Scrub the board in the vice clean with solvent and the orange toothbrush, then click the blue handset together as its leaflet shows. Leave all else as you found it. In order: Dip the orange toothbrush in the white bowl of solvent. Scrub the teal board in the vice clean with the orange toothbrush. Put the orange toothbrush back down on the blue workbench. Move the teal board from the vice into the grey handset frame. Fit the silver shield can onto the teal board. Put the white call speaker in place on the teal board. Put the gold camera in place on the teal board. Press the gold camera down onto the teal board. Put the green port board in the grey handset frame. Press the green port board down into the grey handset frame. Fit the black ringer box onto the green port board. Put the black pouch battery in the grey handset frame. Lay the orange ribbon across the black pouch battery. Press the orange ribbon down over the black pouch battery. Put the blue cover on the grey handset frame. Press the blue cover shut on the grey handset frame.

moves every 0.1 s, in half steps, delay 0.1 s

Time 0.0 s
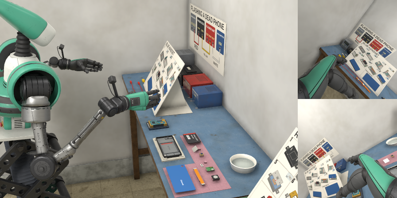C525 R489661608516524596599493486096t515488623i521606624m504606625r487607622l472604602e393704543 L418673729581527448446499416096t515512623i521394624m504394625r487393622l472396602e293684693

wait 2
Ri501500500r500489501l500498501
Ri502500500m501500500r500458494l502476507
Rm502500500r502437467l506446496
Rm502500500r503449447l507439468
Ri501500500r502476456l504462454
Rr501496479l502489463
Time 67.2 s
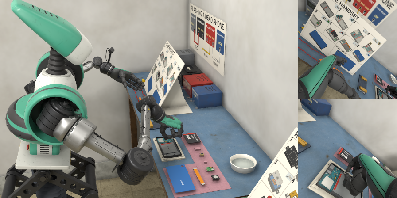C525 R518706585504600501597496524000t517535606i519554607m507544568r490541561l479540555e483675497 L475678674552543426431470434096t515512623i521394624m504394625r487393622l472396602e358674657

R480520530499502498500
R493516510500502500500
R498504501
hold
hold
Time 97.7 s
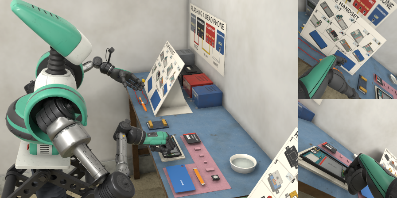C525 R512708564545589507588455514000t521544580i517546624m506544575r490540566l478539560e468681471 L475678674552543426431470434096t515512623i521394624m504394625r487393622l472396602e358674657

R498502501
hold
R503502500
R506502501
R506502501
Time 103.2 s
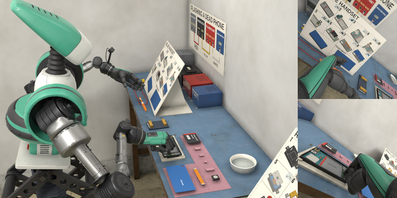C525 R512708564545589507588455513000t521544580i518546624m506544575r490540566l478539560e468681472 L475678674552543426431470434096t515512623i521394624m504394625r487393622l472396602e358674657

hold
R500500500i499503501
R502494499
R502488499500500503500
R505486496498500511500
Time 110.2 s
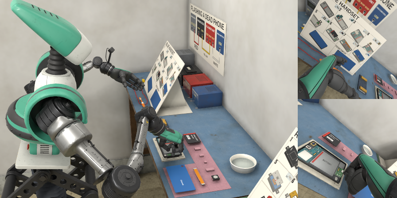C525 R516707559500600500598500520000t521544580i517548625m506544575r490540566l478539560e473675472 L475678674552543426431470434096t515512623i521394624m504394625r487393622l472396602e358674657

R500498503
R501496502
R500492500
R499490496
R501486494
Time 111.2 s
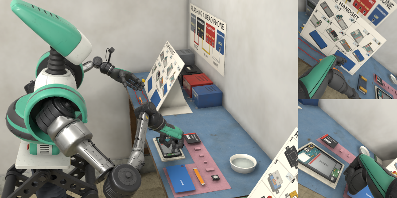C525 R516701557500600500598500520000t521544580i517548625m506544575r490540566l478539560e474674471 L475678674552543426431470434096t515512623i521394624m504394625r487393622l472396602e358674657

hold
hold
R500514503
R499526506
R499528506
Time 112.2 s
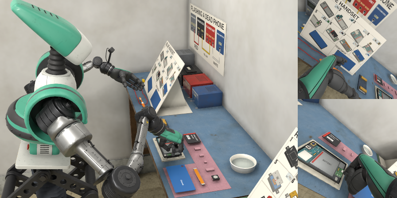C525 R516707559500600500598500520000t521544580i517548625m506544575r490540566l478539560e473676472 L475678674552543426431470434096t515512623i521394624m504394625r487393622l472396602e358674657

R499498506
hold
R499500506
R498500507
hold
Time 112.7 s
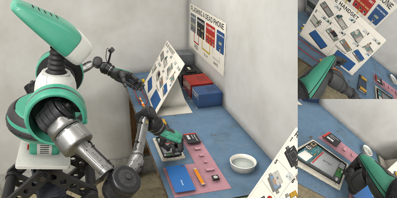C525 R516707560500600500598500520000t521544580i517548624m506544575r490540566l478539560e473676473 L475678673552543426431471434096t515512623i521394624m504394625r487393622l472396602e358674657

Ri500501500
hold
hold
R498498504i500502501
R499496498e502492493
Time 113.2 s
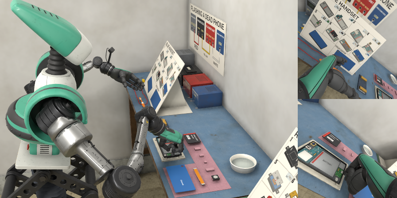C525 R516707560500600500598500520000t521544580i517547624m506544575r490540566l478539560e473676473 L475678673552543426431471434096t515512623i521394624m504394625r487393622l472396602e358674657

R504490495
R510482493
R514474489
R518470487i500499500
R514478492
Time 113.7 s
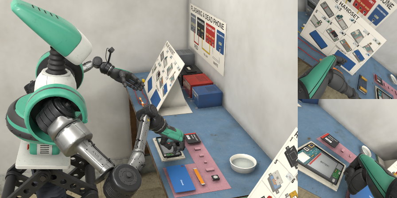C525 R518704558500600500598500520000t521544580i517548625m506544575r490540566l478539560e474674472 L475678674552543426431470434096t515512623i521394624m504394625r487393622l472396602e358674657

hold
hold
hold
Rt500501502i499504501
Rt499499518i498518504
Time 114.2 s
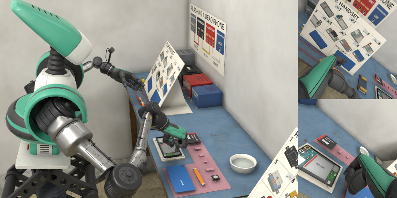C525 R520701557500600500598500520000t521544580i518547624m506544575r490540566l478539560e475673471 L475678674552543426431470434096t515512623i521394624m504394625r487393622l472396602e358674657

Rt497481538i497538504
Rt495458540i498549499l501500500
Rt496448524i500540495
hold
Rt499481499
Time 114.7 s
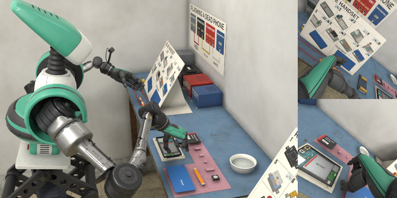C525 R519701557500600500598500520047t516508624i515597626m506544575r490540566l478539560e475673471 L475678674552543426431470434096t515512623i521394624m504394625r487393622l472396602e358674657

Rt499492499
Ri500501500
hold
hold
hold
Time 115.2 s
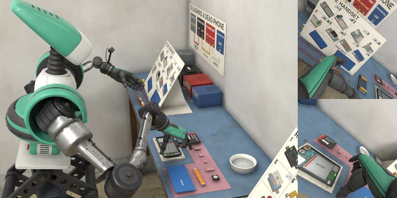C525 R519701557500600500598500520073t515487623i515606623m506544575r490540566l478539560e475673471 L475678674552543426431470434096t515512623i521394624m504394625r487393622l472396602e358674657

R510500490t500504501i500498501
R520500480t500510503i500492503m500500498r500500499l501501499
R522500476t500505501i500496501m500500499r500500501l501500500
R522502476t500508502i500495502r499500500
R525502476t500518502i500484503m500500498r500500498l500500498
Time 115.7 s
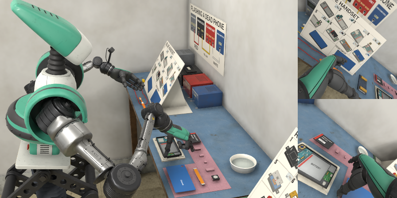C525 R523701554500600500598500520062t515495625i515600626m506544573r490540565l479539559e474672469 L475678674552543426431470434096t515512623i521394624m504394625r487393622l472396602e358674657

R524500475t500501499i500495500m500500501r500500501l500501500
R522500476t500501500i500496501m500500501r501500500
R522502476t500508500i500489500m500500498r500501498l500500498
R523502478t500499499i500502499m500500501r500500501l500499500
R523502478m500500501r500500501
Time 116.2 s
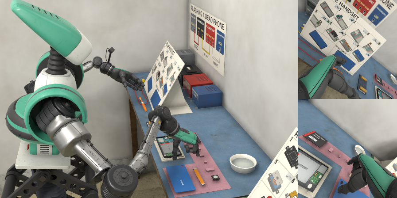C525 R529702548500600500598500520049t515503626i515590628m506544573r490540565l479540559e472670465 L475678674552543426431470434096t515512623i521394624m504394625r487393622l472396602e358674657

R525502476t500495498i500508498l500500502
R524500475t500500499i500500499
R522500476t500503497
R522500476t500505493i500496497
R523502478t500505493i500496495e499488488
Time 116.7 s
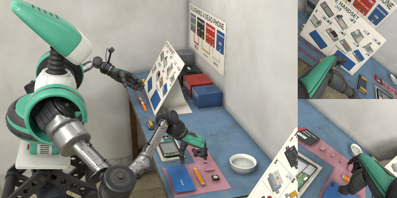C525 R536702541500600500598500520049t515504624i515591626m506544574r490540566l478539560e471668462 L475678674552543426431470434096t515512623i521394624m504394625r487393622l472396602e358674657

R523502478t500503494i500495492
R523500478t500504493i500496492
R524500475t501506491i500496492
R524500475t500505493i500496493
R525500476t500505498i500496500l500500499
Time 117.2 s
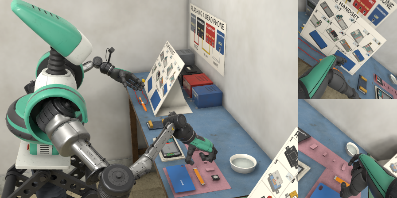C525 R542702535500600500598500520037t516512612i515583615m506544574r490540566l478539560e470666460 L475678674552543426431470434096t515512623i521394624m504394625r487393622l472396602e358674657

R523500478t500512497i501487498m500500497r500500498l501500498
R523500478t501504497i501496495m501500500r499500500l501500500
R522500476t501500497i501500494m500500501
R522502476t501501499i500503497r500500501l500500501
R522504476t500502500i500498499
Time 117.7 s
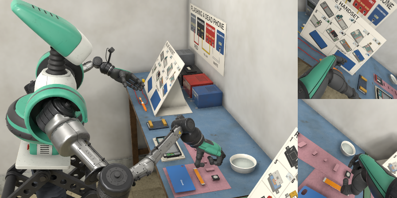C525 R548703530500600500598500520023t516521607i516573609m507544573r490540565l479539559e470664458 L475678674552543426431470434096t515512623i521394624m504394625r487393622l472396602e358674657

R520506480t500504499i501492498m500500498r500500499l500500499
R515514486t500499500i500498500m500500499r500500501l501500500
R505522494t500502500i500498501m500500501r500500501l501500500
R502516499t501508498i501494498m500500499r500500499l500500499
Rt500501500i500498500m500500501r500500499l499500500
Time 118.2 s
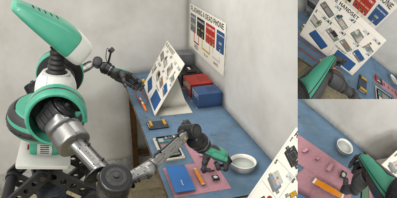C525 R553706525500600500598500520021t516522606i517572607m506544574r490540566l479539559e470665458 L475678674552543426431470434096t515512623i521394624m504394625r487393622l472396602e358674657

R500500500t500503499i500496499m500500499
Rt501508498i501492498m500500498r500500498l500501498
R499502498t500499500i500499500m500500501r500500501l501500500
R500512500498502501500t500497502i499504502l501500501
R502524499498502504500t500494502i499505502m500500502
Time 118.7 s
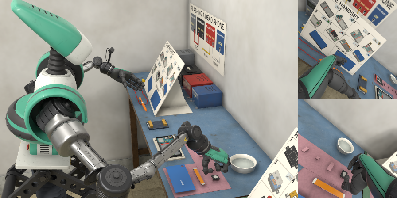C525 R553707525500600500598500520008t517530604i518563605m506543572r490540564l478540558e469665458 L475678674552543426431470434096t515512623i521394624m504394625r487393622l472396602e358674657

R502528499i499503501
R500522500i500501500
R498510501
R500502500500500500500
hold
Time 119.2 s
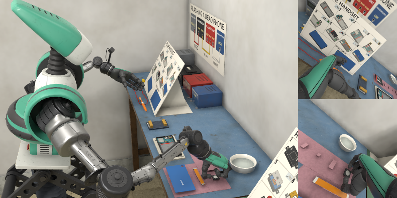C525 R553712524498600499598502520017t517525606i517569608m506543574r490540566l479539560e469667459 L475678674552543426431470434096t515512623i521394624m504394625r487393622l472396602e358674657

Rt500503500i500497500
Rt500505500i500495500
hold
Ri500495500
Ri500495500
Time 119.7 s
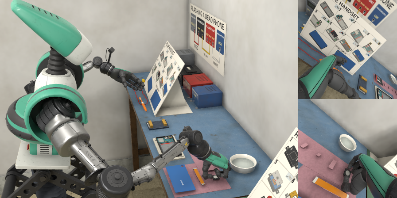C525 R553712524498600499598502520011t517529606i517565608m506543574r490540566l479539560e470667459 L475678674552543426431470434096t515512623i521394624m504394625r487393622l472396602e358674657

Rt500498500i500499500
Rt500500499i500499499m500500498r500500498l500500499
Rm500500497r500500497l500500497
Rt500502499i500497499m500500497
Rm500500497r500500497l500500497
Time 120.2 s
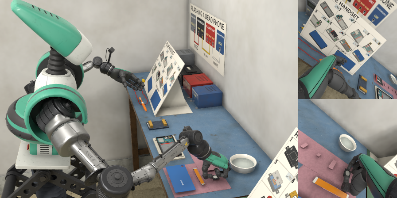C525 R553712524498600499598502520011t517528606i518563608m506543573r490540565l479539558e470667459 L475678674552543426431470434096t515512623i521394624m504394625r487393622l472396602e358674657

Rm500500497l500501498
Rr500501498
hold
R500498500
R500492500
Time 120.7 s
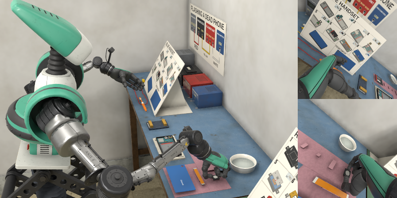C525 R553712524498600499598502520010t517529606i518563608m506543569r490541561l478540555e470667459 L475678674552543426431470434096t515512623i521394624m504394625r487393622l472396602e358674657

R500486500
R498478501
R495472506
R483478520
R469488538
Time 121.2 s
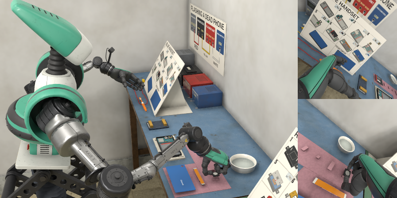C525 R553708525498600499598502519010t517529606i518563608m506543569r490541561l478540555e470666459 L475678674552543426431470434096t515512623i521394624m504394625r487393622l472396602e358674657

R453494560500500497500e506506511
R444498575
R440498580502500496500
R437500582502498496500
R436500581500498497500
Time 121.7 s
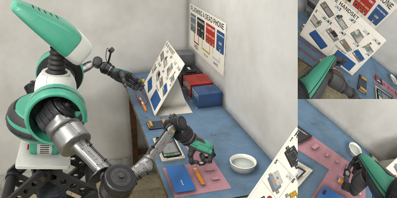C525 R540706541501600500598499519010t517529606i518563608m506543569r490541561l478540555e472669463 L475678674552543426431470434096t515512623i521394624m504394625r487393622l472396602e358674657

R437500580500500497500
R437500580500500497500
R442502576500500497500e514522549
R460512553500500497500
R480518527
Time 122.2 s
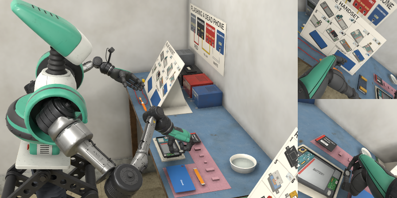C525 R523707562504600501598496520010t517529606i518563608m506543569r490541561l478540555e475676476 L475678674552543426431470434096t515512623i521394624m504394625r487393622l472396602e358674657

R492516509
hold
hold
hold
R502504499
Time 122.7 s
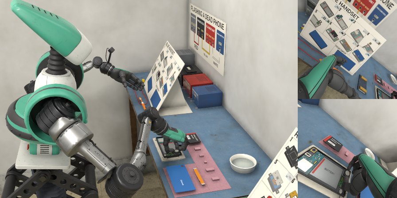C525 R521709566505600501598495520010t517529606i518563608m506543569r490541561l478540555e475678478 L475678674552543426431470434096t515512623i521394624m504394625r487393622l472396602e358674657

R503508500500502497500
R502508499
R500506500500502500500
hold
hold
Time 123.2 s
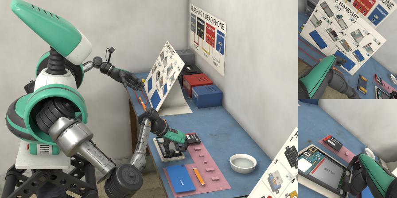C525 R521711566506600501598494519010t517529606i518563608m506543569r490541561l478540555e474678478 L475678674552543426431470434096t515512623i521394624m504394625r487393622l472396602e358674657

hold
hold
R502498499500502500500
hold
hold
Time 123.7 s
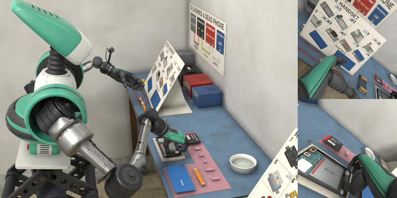C525 R521711566505600501598495518010t517529606i518563608m506543569r490541561l478540555e474678478 L475678674552543426431470434096t515512623i521394624m504394625r487393622l472396602e358674657

hold
Rt500501500i500498499
Rt499500500i500499500
Rt500499500i500501500
Rt500498500i500502500
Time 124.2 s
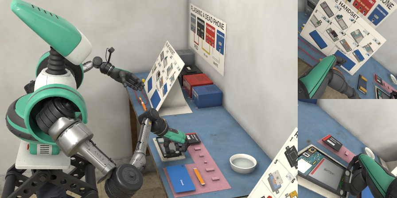C525 R521711566505600501598495518010t517529607i518563608m506543569r490541561l478540555e474678478 L475678674552543426431470434096t515512623i521394624m504394625r487393622l472396602e358674657

Rt500497500i500503500
Ri499504500m500500503r500500502l500500502
Rm500500504r500499503
Rm500500504
R500496500m500500503r500500502l500500502
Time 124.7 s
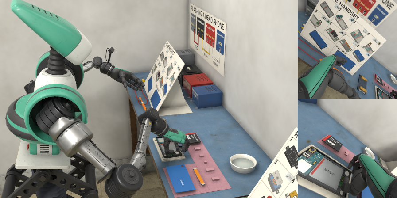C525 R521711566505600501598495518015t517526607i517568608m506543571r490541563l478540557e474678478 L475678674552543426431470434096t515512623i521394624m504394625r487393622l472396602e358674657

R499488498r500500502
R500482500
R500482500l501499501
R500486500
R500492500
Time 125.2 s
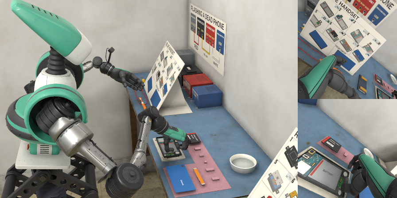C525 R521708566505600501598495518016t517525607i517568608m506543574r490540566l478540559e475678479 L475678674552543426431470434096t515512623i521394624m504394625r487393622l472396602e358674657

hold
hold
R514504502
R528510507500500497500
R525516506
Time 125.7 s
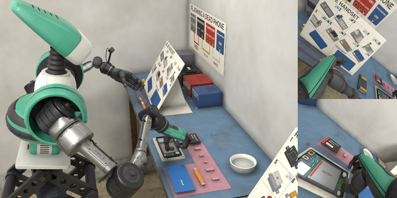C525 R522707566505600501598495518016t517525607i517568608m506543574r490540566l479539559e475677479 L475678674552543426431470434096t515512623i521394624m504394625r487393622l472396602e358674657

R512518503
R504514499
R502508499
R499506498
R499506498
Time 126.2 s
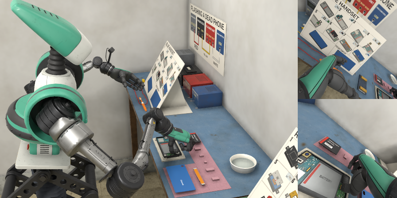C525 R526711567506600501598493518016t517525607i517568608m506543574r490540566l479539559e475678480 L475678674552543426431470434096t515512623i521394624m504394625r487393622l472396602e358674657

hold
hold
hold
R502498499
R502490499t500499501i500501500
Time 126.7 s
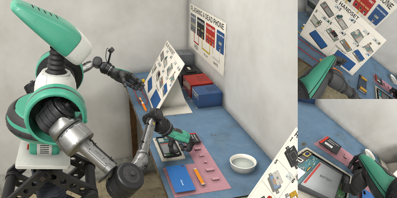C525 R526711567506600501598493518015t517526606i517568608m506543574r490540566l479539559e475678480 L475678674552543426431470434096t515512623i521394624m504394625r487393622l472396602e358674657

R502474503500496500500
R503464508500490500500t500497500i500502499
R505472514500480500500i500503500e513482498
R508486521500470500500i500502500e514482495
R511494524498464501500t499496500i499504500e509484496
